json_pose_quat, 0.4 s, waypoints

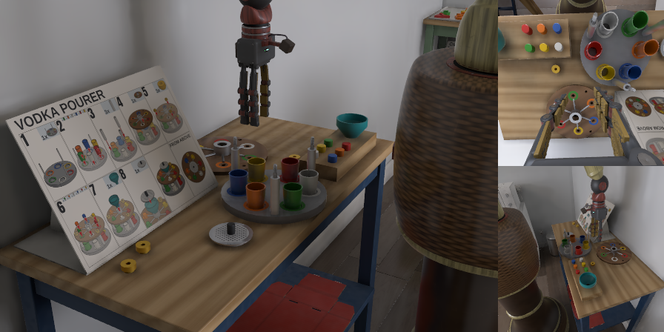R 543 -109 966, -2 0 -100, 14 99 0, 57. Camera 37 1176 1448, 35 -84 -41, -93 -38 -1
{"arm": {"position": [0.543, -0.109, 0.966], "rotation": [0.008, -0.071, -0.997, -0.002], "gripper": 0.057}}

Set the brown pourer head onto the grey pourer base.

{"arm": {"position": [0.630, -0.142, 0.923], "rotation": [0.004, -0.072, -0.997, 0.000]}}
